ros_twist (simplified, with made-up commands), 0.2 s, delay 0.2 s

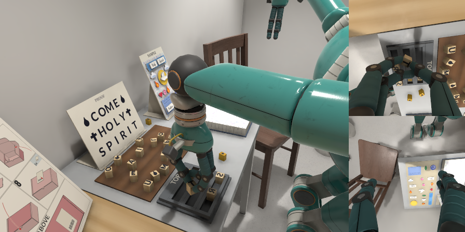R 328 -216 1043, 0 0 -100, 0 100 0, 126, tips 0 -75 146, 12 74 147, -12 74 147. L 366 474 847, -3 2 -100, 99 -16 -4, 0, tips 0 13 146, 12 -15 147, -12 9 131. Base. Camera 195 842 1223, 43 -77 -47, -88 -47 -4

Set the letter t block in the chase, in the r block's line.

right_twist: {linear: {x: 0.000, y: 0.000, z: 0.000}, angular: {x: 0.00, y: 0.00, z: 0.00}}
right_gripper: {position: 0.126}
right_thumb: {thumb_x: 0.000, thumb_y: 0.000, thumb_z: 0.000}
right_index: {index_x: 0.000, index_y: 0.000, index_z: 0.000}
right_middle: {middle_x: 0.000, middle_y: 0.000, middle_z: 0.000}
left_twist: {linear: {x: -0.052, y: 0.016, z: -0.009}, angular: {x: 0.04, y: 0.02, z: 0.85}}
left_gripper: {position: 0.000}
left_thumb: {thumb_x: 0.000, thumb_y: 0.000, thumb_z: 0.000}
left_index: {index_x: 0.000, index_y: 0.000, index_z: 0.000}
left_middle: {middle_x: 0.000, middle_y: 0.000, middle_z: 0.000}
cmd_vel: {linear: {x: 0.000, y: 0.000}, angular: {z: 0.00}}
